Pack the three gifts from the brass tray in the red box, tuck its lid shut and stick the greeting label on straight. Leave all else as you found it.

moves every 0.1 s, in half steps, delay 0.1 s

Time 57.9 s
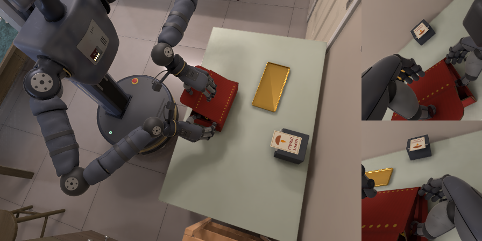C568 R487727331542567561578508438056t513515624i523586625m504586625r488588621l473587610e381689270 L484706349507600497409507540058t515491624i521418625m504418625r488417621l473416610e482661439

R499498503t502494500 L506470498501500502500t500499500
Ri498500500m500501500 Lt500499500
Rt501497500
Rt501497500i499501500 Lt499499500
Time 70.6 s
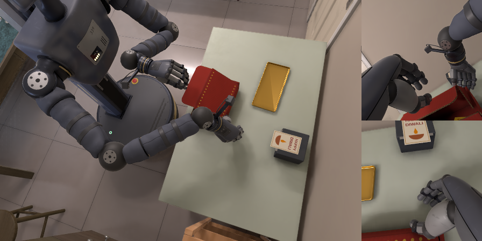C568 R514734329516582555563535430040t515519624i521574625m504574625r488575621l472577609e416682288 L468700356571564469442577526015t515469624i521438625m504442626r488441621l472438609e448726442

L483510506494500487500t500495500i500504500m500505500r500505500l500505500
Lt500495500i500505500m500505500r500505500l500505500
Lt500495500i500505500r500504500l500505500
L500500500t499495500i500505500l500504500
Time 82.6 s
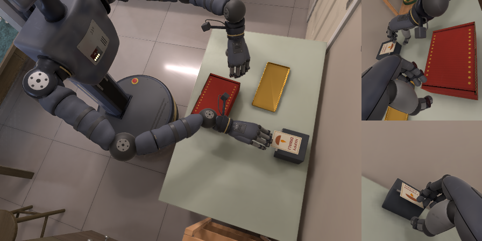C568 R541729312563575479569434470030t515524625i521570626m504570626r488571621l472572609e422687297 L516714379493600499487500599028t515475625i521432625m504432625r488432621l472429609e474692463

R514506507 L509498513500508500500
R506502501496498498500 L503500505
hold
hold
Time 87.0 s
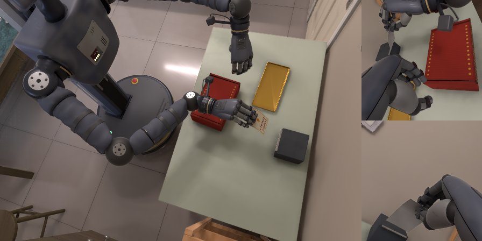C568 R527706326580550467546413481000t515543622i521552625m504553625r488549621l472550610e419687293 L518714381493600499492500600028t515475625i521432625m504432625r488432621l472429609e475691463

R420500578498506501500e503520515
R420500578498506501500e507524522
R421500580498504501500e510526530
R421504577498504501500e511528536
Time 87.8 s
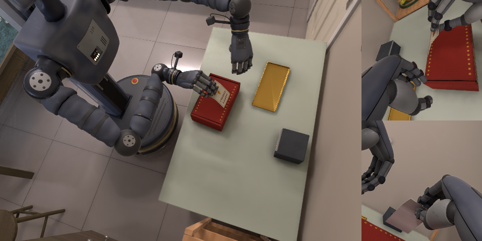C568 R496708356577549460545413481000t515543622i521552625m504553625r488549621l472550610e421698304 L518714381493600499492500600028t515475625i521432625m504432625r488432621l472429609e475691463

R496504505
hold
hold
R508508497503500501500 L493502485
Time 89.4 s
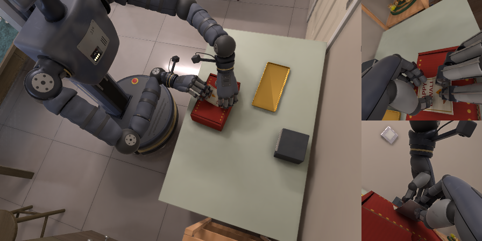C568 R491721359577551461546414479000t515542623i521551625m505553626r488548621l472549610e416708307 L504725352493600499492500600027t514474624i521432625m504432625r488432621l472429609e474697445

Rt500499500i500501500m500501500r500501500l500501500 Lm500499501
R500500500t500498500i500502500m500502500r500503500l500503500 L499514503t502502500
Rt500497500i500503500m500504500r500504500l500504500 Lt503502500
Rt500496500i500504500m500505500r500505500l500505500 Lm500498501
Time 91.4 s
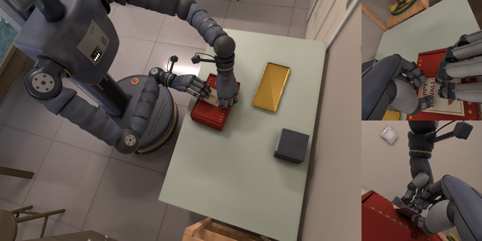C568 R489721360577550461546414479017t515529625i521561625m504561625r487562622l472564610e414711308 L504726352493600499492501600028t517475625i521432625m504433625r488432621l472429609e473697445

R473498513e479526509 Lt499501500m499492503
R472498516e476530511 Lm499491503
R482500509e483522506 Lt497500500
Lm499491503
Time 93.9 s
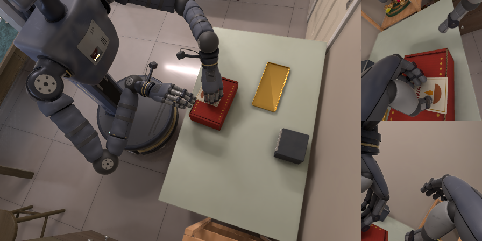C568 R473699339577551461546414479085t515497624i521596626m504596626r487597621l473594607e394710288 L490726358493600499491500600028t515474624i521432625m504432625r488432621l472429609e471701454

R500498496 Lm500500501
hold
hold
L500510504t501497500i500502500m500499501
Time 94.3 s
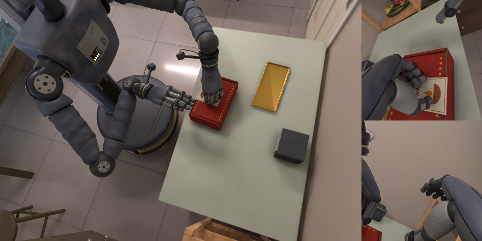C568 R472699337577551461546414479085t515496624i521597626m504596626r487597622l473594607e393709287 L490726358493600499491501600028t515474624i521432625m504432624r488432621l472429609e471702455

Lt501492498i500504499m500500501
R501500502 Lt501487497i500507498m500502500
Lt500503501i500498500m500500501
R500498500
Lm500500502
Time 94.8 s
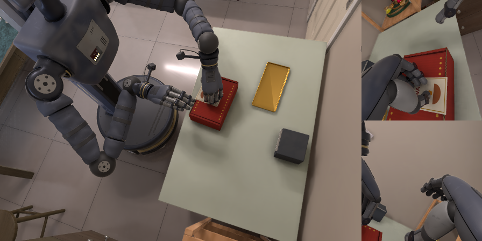C568 R472699338577551461546414479085t515496624i521597626m504596626r487597622l473594607e393709287 L490726358494600499491501600021t515469623i521435624m504432624r488432621l472429609e471702455

R500500500
Lt500503500
L501502502
L502486503t500501500m500499502
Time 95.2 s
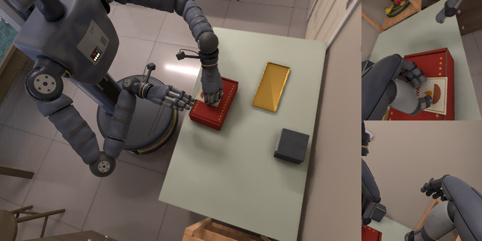C568 R472698338577550461546414479085t515496624i521597626m504596626r487597622l473594607e393709287 L490726358494600498491501600027t515474624i521432625m504432625r488432621l472429609e471702455

L503462515t500508500i500491500m500490501r500491500l500491500
L504436536t500516500i500483501m500482500r500486501l500484500
L503428560t500523500i500477500m500481499r500478500l500478498
L506432579t500521500i500480500m500481499r500481500l500482496
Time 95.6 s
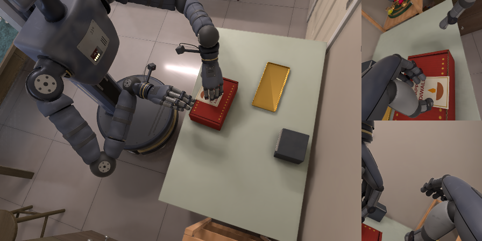C568 R472699338577551461546414479085t515496624i521597626m504596626r487597622l473594607e393709287 L491717363493600500491500600052t515486625i521419626m504418626r488421622l472416609e473697460

L507440588r500486499l500490497
L507444588
L506452575
L504466554
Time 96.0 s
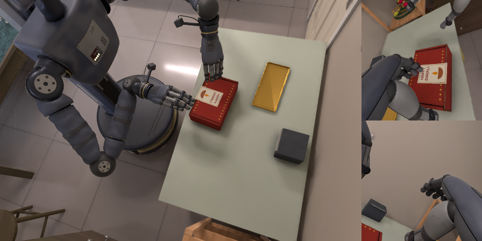C568 R472699338577551461546414479085t515496624i521597626m504596626r487597622l473594607e393709287 L492705379493600499491500600085t515503624i521404625m504404625r488404621l472402606e472693471

L502480529
L502492511
hold
hold
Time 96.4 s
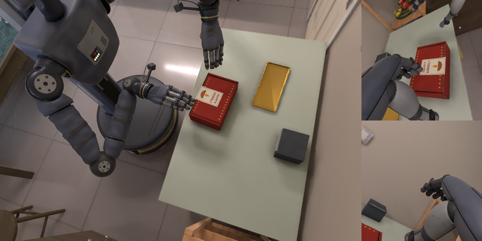C568 R472699338577551461546414479085t515496624i521597626m504596626r487597622l473594607e393709287 L493700387493600499491500600085t515503624i521404625m504403625r488403621l472402606e472690476

R502510511 L504508495
R504520521t500507501i500496500m500497500r500496500l499495502 L510516489t500496500i500504500m500504500r500505500l501503501
R506530534502498499500t500515501i500489500m500489500r500488500l499487502 L516528480t500488500i500512500m500512500r500513500l501510503
R507538541i500489500m500489500r500488500l500488501 L519534474m500512500r500513500
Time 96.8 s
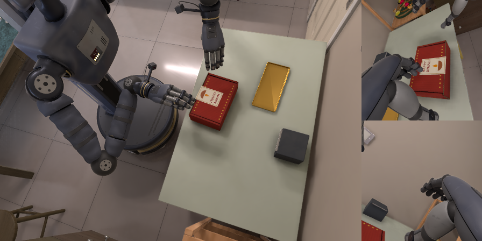C568 R473701340577551461546414479083t515498624i521595626m504596626r487596622l473593608e394711289 L494702386493600500491500600083t515502624i521405625m504404625r488404621l472403606e472691475

R508542545t500510500i500489500m500489500r500488500l500489500e517524537 L520538473t500489500i500511500m500512500r500512500l500511502
R508542545t500509500i500489500m500488500r500488500l500490500e517522537 L520538473t500489500i500511500m500512500r500512500l500514501
R508540545t500509500i500489500m500487500r500488500l500495500e515522538 L523538473t500490500i500512500m500512500r500512500l500512500
R508540545502498499500t500509500i500489500m500488500r500490500l500496500 L523538473t500490500i500512500m500512500r500510500l500510500
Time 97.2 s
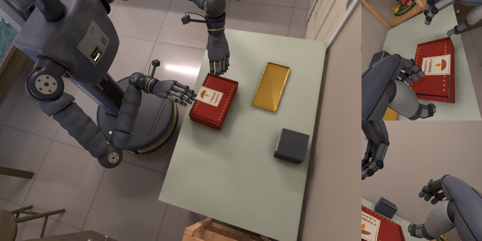C568 R474710350578550462546414479049t515515625i521578626m504579626r487578622l472575610e398718299 L499710380493600500491499600049t515486625i521422626m504423626r488423621l473422610e472694469

R508542545t500508500i500494500m500494500r500495500l500498500 L520540473t500490500i500506500m500505500r500505500l500504500
R508542542t500504500i500496500m500497500r500497500 L520538473t500501500i500501500r500503500l500503500
R510544541500498500500t500501499m500498499 L520534475t501490498i500507499m500505499l500502500
R514544536t500501500m500499500 L516530480t500497500i500502500m500502500
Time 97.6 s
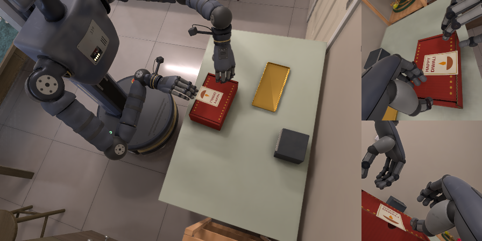C568 R476719360578550463545413479032t515523625i521570626m504570626r487570622l472572609e399723308 L504719374492600500491500600034t515479625i521430626m504430626r488431621l473428609e472697463

R517538522t500501500e509506521 L508522490t501489498i500505499m500503499
R515528509 L502516496t499501500i500498500m500499500
R510516501
Lt499504501
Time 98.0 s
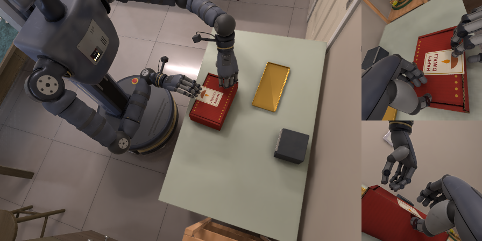C568 R479726364578550463545413479031t515524625i521569626m504569626r487570622l472572609e400724311 L505723372493600500491500600022t516470623i521434625m504433625r488432621l473429609e472698462

hold
hold
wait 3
R497498499
hold
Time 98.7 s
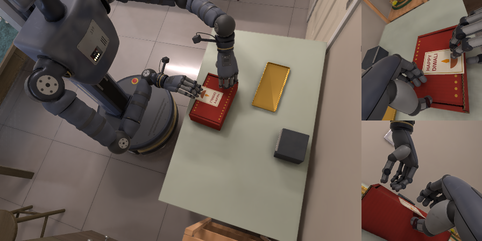C568 R480727364578550463546414479031t515524625i521569626m504569626r487570622l472572609e400724311 L505723372493600500491500600027t515474624i521432625m504432625r488432621l473429609e472698462

hold
hold
R505500497 L498508501
R508498495499500498500 L498516501499500498500
R508498495 L499516503
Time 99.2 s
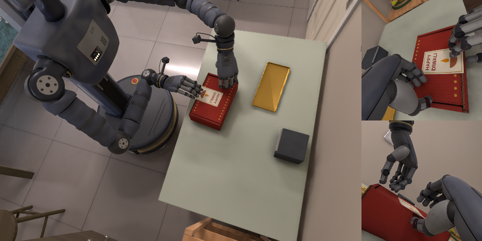C568 R480727363579550463545413479031t515524625i521569626m504569626r487570622l472572609e400723311 L505725372493600499491500600027t515474624i521432625m504432625r488432621l473429609e471699462

R508496497 L501512502
R506494498 Lt500501500
R506492498 L500506500
R505490497 Lm500499501
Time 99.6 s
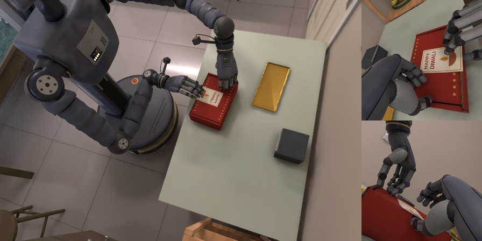C568 R481726363579550463545413479032t515522625i521569626m504569626r487570622l472572609e401723311 L505726372494600499491501600027t515474624i521432625m504433625r488432621l473429609e471699463

R505488497t500503499
R505490497 Lt500502500m500498501
R505490497t500504499
R505490497t501505500
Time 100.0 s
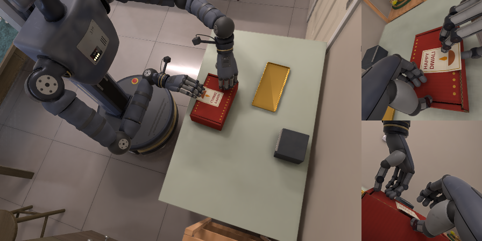C568 R482724362579550463545413479032t515522624i521569626m504569626r487570622l472572609e401722310 L505726372494600499491501600027t515474624i521432625m504433625r488432621l473429609e471700463

R506492498t500503500 Lt499502501m500498502
Rt500499500
Lm501497502
R500500500
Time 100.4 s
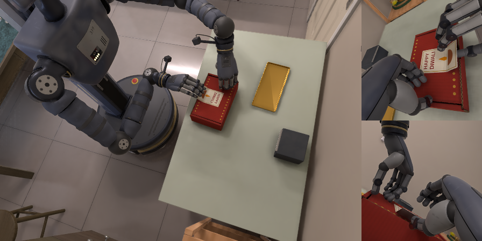C568 R483722362579549463545413479029t515525624i521569626m504569626r487570622l472572609e402722310 L505726372494600499491501600026t515474624i521432625m504433625r488432621l473429609e471699463

Lt499503500
hold
R504498500 Lm500496501
R509498496
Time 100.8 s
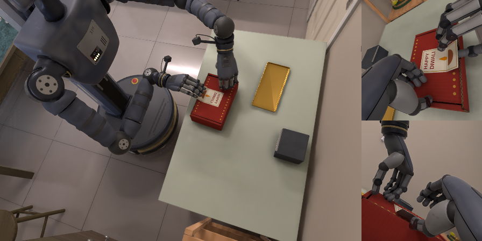C568 R483722362579549463545413479030t515524624i521569626m504569626r487570622l472572609e402722310 L505726372494600499491501600027t515474624i521432625m504433625r488432621l473429609e471699463

R511498495 Lt499503501
R511498495 Lt499504501m500496502
hold
Lm499496502
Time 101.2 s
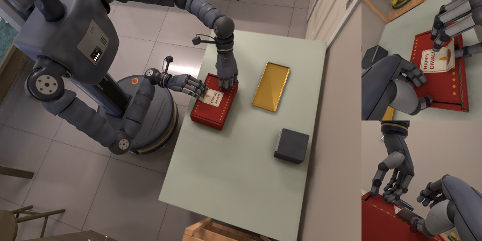C568 R485722361579549463545413479030t515524624i521569626m504569626r487570622l472572609e403721310 L505726372494600499491501600027t515474624i521432625m504432625r488432621l473429609e471699463

Rt500504500i500495499m500495499r500496500l500496500
Ri500494499m500494499r500495500l500495500
Rt500504500i500495500m500494500r500495500l500495500 Lt499505500
Rt500504500i500497500m500495500r500495500l500494500 Lm500495502
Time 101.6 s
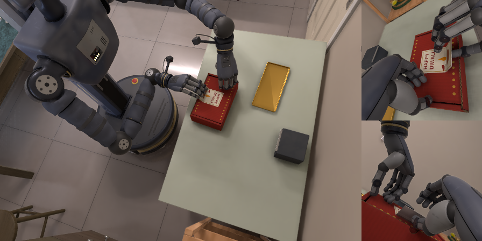C568 R485722361579549463545413479021t515528624i521564625m504563625r487565622l472568609e403721310 L505726372494600499491501600027t515474624i521432625m504433625r488432621l473429609e471699463

Rt500504500i500497500m500495500r500495500l500494500
Rt500504500i500496500m500495500r500495500l500494500
Rt500504500i500496500m500495500r500495500l500494500
Rt500504500i500496500m500495500r500495500l500494500 Lm500494502
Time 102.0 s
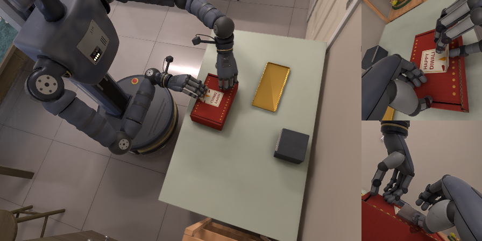C568 R485722361579549463545413479011t515532624i521560625m504557625r487559622l472560610e403721310 L505726372494600499491501600027t515474624i521432625m504433625r488432621l473429609e471700463

Rt500504500i500496500m500495500r500495500l500494500
Rt500504500i500496500m500495500r500495500l500495500 Lt499505501
Rt500504500i500496500r500495500
Rt500505500i500495500m500499500
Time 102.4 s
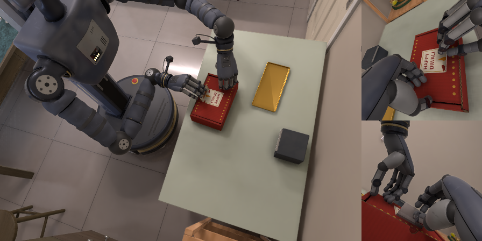C568 R485722361579549463545413479003t515536624i521556625m504553626r487553622l472554610e403721310 L505726372494600499491501600027t515474624i521432625m504432625r488432621l473429609e471700463

Rt500506500i500495500 Lm500494502
Rt500505498i500499499m500497498r501498499l501496500
Rt501512495i500495497m500494497r501497499
Rt502520491i499492495m500492496
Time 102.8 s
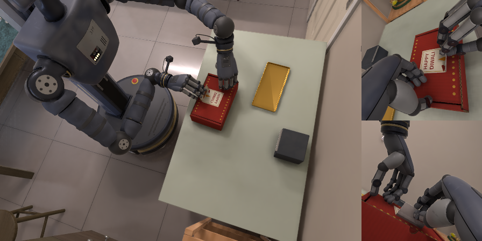C568 R485722361579549463545413479000t515538625i521553625m504552626r487551622l472551610e403721310 L505726372494600499491501600028t515474624i521432625m504432625r488432621l473429609e471699463

R502502499t502521491i499492496r500497499
Ri499491497
R502504499m501492496 Lt500505501
R502506499i500491496r501497499
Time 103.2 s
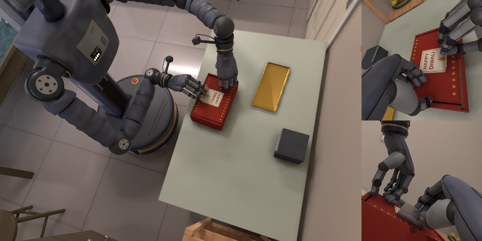C568 R485722361579549463545413479000t515540623i520552625m504552625r487550622l473549610e403721310 L505726372494600499491501600028t515474624i521432625m504432625r488432621l473429609e471699463

R502508499t502518493
R500508500
R500508500 Lt500506501
R502510499
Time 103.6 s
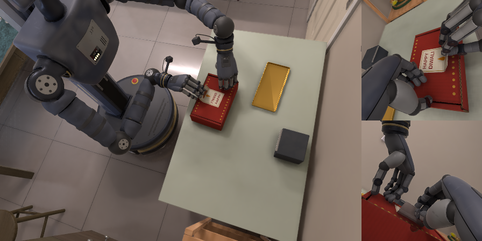C568 R485722361579549463545413479000t515541623i521552624m504552625r488550622l473549610e402722310 L505726372494600499491501600028t515474624i521432625m504431625r488432621l473429609e471699463

R502510499e503498498
R502512499
Lm500496501
R502510499501500502500
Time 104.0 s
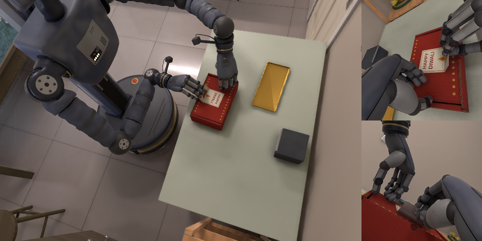C568 R485723362579549463544413479000t515542623i521553625m504552626r488551622l473549610e403721310 L505726372494600499491501600028t515474624i521432625m504431626r488432621l473429609e471700463

R503508498 Lt499506501
R509504496t502515494m501491496r500495498
R515500493 Lm500497501
R519496492 Lm500498501
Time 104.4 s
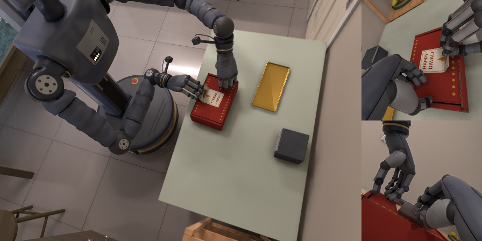C568 R485723362579549464545413479000t515542623i521553624m504552626r487550622l473549610e403722310 L505726372494600499491501600029t515474625i521432625m504430626r488432621l473429609e471700463

R521494491
R519492492 Lm500499501
R516488492
R515488493
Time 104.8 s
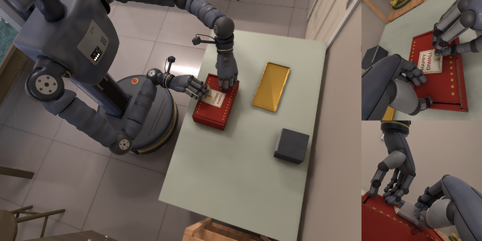C568 R488721360579550464545413479000t515542623i521553625m505551626r488546620l473549610e404720309 L505726372494600499491501600030t515475625i521432625m504430626r488432621l473429609e471700462

R512492497 Lt500504500m501499501
R506494498 Lm501500501
hold
Lm500500501
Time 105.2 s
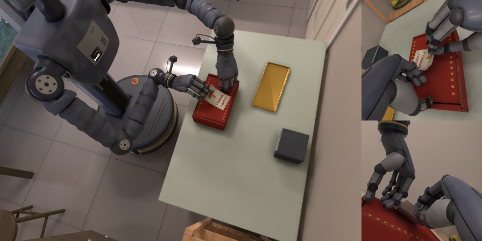C568 R490719359579550464545413479000t516542623i521553625m505551626r488546620l473549610e405719309 L505726372494600498491501600030t515476625i521432625m504431626r488432621l473429609e471700462

Lt500503500
Lt500502500
R502500499500494500500
R501500497500490500500
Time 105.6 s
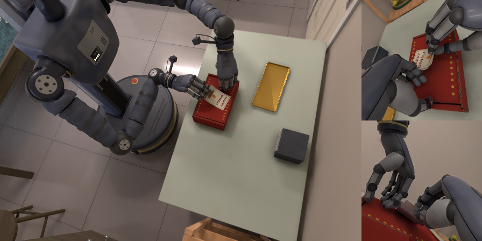C568 R490719359579550464545413479000t516542623i521553625m505551626r488546620l473549610e405719309 L505726372494600498491501600030t515476624i521432625m504431626r488432621l473429609e471700463

R500498496500486500500 Lt500501500m500501500
R499498498500484500500
R499500498500484500500e494484468 Lt500500501
R498500497500488500500 Lt500497500i500501500m500502500
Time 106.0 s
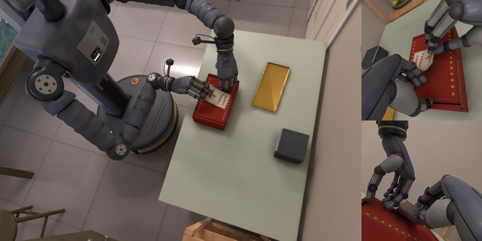C568 R490719359582550472547413484000t516542623i521553625m505551626r488546620l473549610e403718304 L505726372494600498491501600030t515476624i521432625m504431626r488432621l473429609e471700463

R499500498500492500500 Lt500491498i500504499m500503499
Lt501488497i500505499m500504499
Lt500502500i500498500m500501500
Lm500499501
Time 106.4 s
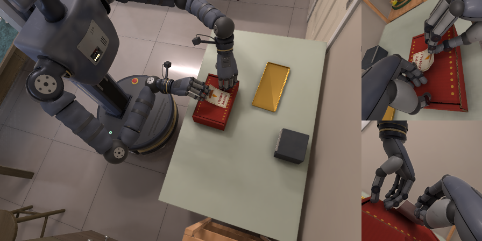C568 R490719359584550477548413486000t516542623i521553625m505551626r488546620l473549610e402716300 L505726372494600499491501600018t516467623i521436624m504433625r488432621l473429609e471700463

L499504503
R500504500 L499494503
R498508501 L499484498
R497510502 L499478484501498502500
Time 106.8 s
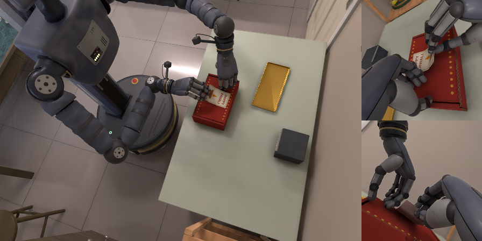C568 R490719359584550476548413486000t516542623i521553625m505551626r488546620l473549610e402716300 L505725372494600499491500600028t515474624i521432625m504432626r488432621l473429609e471700463

R496510500 L495476467500496500500
R497510499 L494484447500494500500
R497510499 L493494431500494500500
R498506501 L493500431500494500500
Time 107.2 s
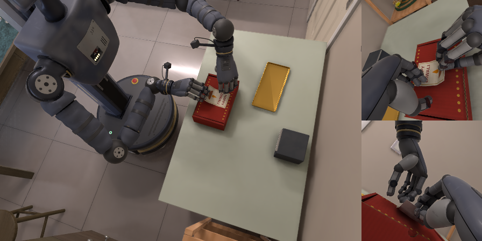C568 R489722359584550476548413486000t516542623i521553625m505551626r488546620l473549610e401717300 L504721364493600499488500599028t515475624i521432625m504432626r488432621l473429609e473698457

L495506444500494500500
L497516466
L499526487
Rt501514494m500492495 L499528498
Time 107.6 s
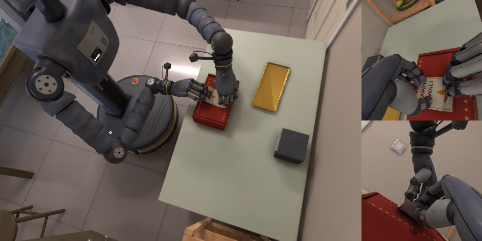C568 R489722359584550476548413486000t516542623i521553625m505551626r488546620l473549610e401717301 L503725353493600499485500599028t515475624i521432625m504432626r488432621l473429609e473698447

L500522500
L498516501e499502506
L499516503
Lt499499500i500499500
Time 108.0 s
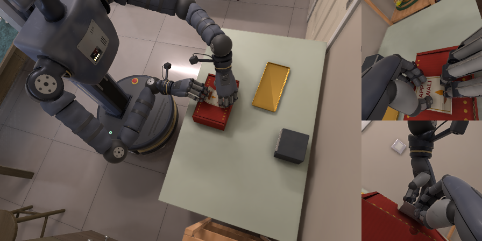C568 R489722359584550476548413487000t515541623i521552624m505551625r488546620l473549610e401717301 L503726353494600499485500599029t516475624i521432625m504432625r488432621l473429609e473699447

Lt500494499i500501500m500501500
Rt501512496i500493498m500494497 Lt500489498i500504499m500502499
Rt500504499i500498499m500498499 Lt501485497i500507499m500504499
Rt500499500i500501500m500501500r500501500l500501500
